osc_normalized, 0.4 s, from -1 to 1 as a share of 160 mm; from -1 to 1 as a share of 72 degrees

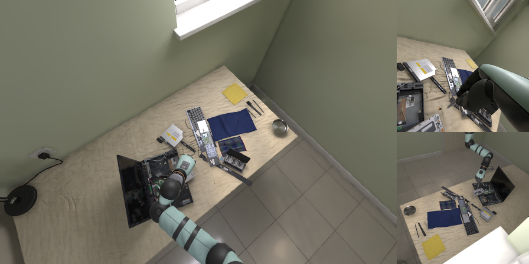R 413 -75 965, 7 -11 -99, 52 -84 13, 0, tips 16 39 124, 21 53 126, 5 53 125, -12 43 55, -28 40 51. Base. Camera 246 -34 1777, 30 -22 -93, -59 -81 0

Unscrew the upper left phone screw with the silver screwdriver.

[0.041, 0.296, -0.228, 0.004, -0.004, 0.004, 1.00, 0.000, 0.000, 0.000, 0.000, 0.000, 0.000, 0.000, 0.000, 0.000, 0.000, 0.000, 0.000, 0.000, 0.000, 0.000, 0.000, 0.000, 0.000]
